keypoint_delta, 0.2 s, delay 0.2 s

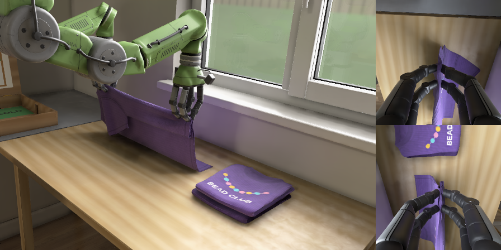R 17 319 1027, 0 100 0, -68 0 -73, 1, tips 18 -3 147, 18 14 147, -18 12 147, -18 -5 147. L -285 320 1307, 0 100 0, 68 0 73, 0, tips 18 8 146, 18 -9 146, -18 -8 147, -18 9 147. Base. Camera 513, 2 32 95, 100 -7 0

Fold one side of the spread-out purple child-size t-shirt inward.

R499504498498499498504500504t500531478i500456469m500455468r500541467 L499504499497500497503500504t500470481i500542469m500543468r500459470 B500500500
